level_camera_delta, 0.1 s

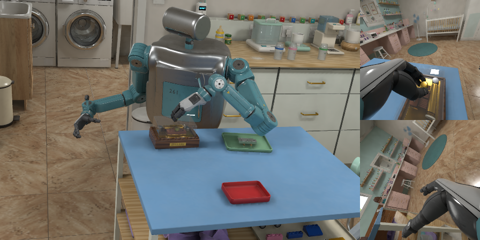R -353 963 2079, 59 -11 -80, -71 41 -58, 96, tips 15 -12 123, 21 106 124, 4 106 125. L 59 759 1822, -41 85 33, 59 -3 81, 14, tips 15 -32 124, 24 -62 126, 6 -60 125. Base. Camera 1680, 4 39 92, 100 -9 0

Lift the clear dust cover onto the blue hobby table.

R500500500 L500488500500500500486t501491498i499506498m500504498 B500500500
